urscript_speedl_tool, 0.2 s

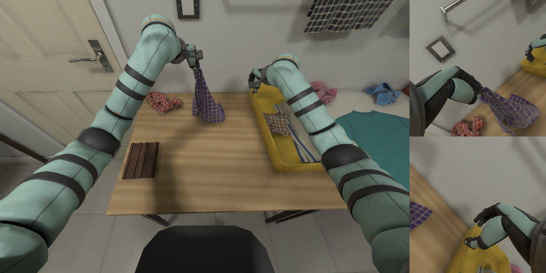R 202 384 542, -2 97 23, -9 -23 97, 38, tips 13 14 104, 18 64 105, 4 64 105. L -29 280 493, 27 94 20, -11 23 -97, 0, tips 14 -39 102, 17 -45 104, 4 -46 104. Base. Head 0 46. Camera 550, 0 81 59, 100 0 0

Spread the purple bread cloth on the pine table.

speedl(in_tool([0.000, 0.000, 0.000, 0.00, 0.00, 0.00]), a=5) # right
rq_move(136) # right
set_thumb([0.000, 0.000, 0.000]) # right
set_index([0.000, 0.000, 0.000]) # right
set_middle([0.000, 0.000, 0.000]) # right
speedl(in_tool([0.000, 0.000, 0.000, 0.00, 0.00, 0.00]), a=5) # left
rq_move(255) # left
set_thumb([0.000, 0.000, 0.000]) # left
set_index([0.000, 0.000, 0.000]) # left
set_middle([0.000, 0.000, 0.000]) # left
set_base([0.000, 0.000, 0.00])
set_head([0.00, 0.00])
